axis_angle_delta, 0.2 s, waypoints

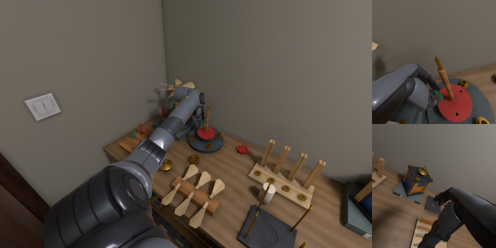R 550 -256 1149, 0 0 -100, 100 0 0, 96, tips 17 -13 122, 29 106 123, 6 107 125, -18 107 121. L 612 631 946, 11 -24 -96, -84 -54 4, 0, tips 16 -33 123, 24 -57 125, 6 -44 66, -13 -41 58. Base. Head 54 36. Camera 103 71 1470, 48 65 -59, 81 -59 0

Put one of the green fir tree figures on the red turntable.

right position: -0.1 0.0 0.0; thumb: 0.0 0.0 0.0
left position: 1.3 0.0 -0.2; rotation: 0.53 -0.84 -0.13 0.5; gripper: 0.0; thumb: 0.2 -0.6 -0.1; index: 0.0 0.6 -0.2; middle: 0.0 0.0 0.0; ring: 0.0 0.0 0.1
base: 0.0 0.0 0.0
head: -0.1 0.0
